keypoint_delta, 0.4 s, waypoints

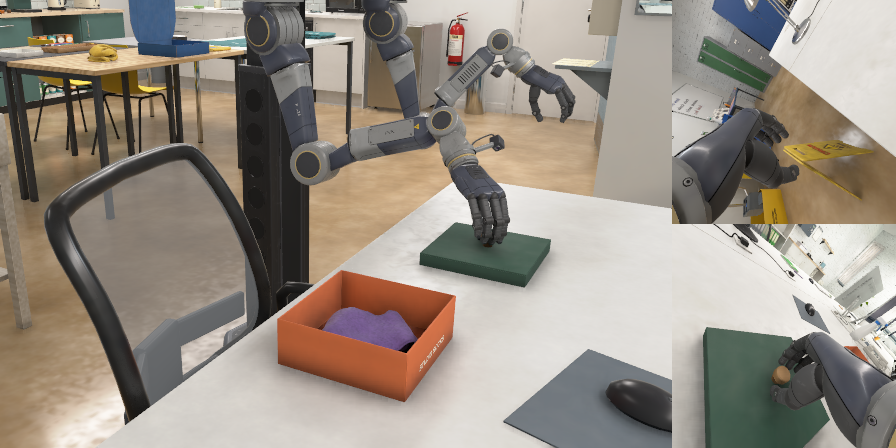R 299 457 1215, 8 98 -19, 37 -21 -90, 35, tips 15 22 124, 21 72 125, 4 71 125, -13 72 122, -28 75 109. L 567 331 1763, 29 94 16, -79 14 59, 46, tips 15 -17 124, 21 -77 126, 4 -77 125, -13 -78 122, -28 -80 109. Base. Camera 504, 1 34 94, 100 -2 0

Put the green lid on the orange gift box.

R499501501504498488494503513t500506500i500492500m500492500r500492500l500492500 L500500500504499497496501503t500501500i500500500m500500500r500500500l500500500 B500500500
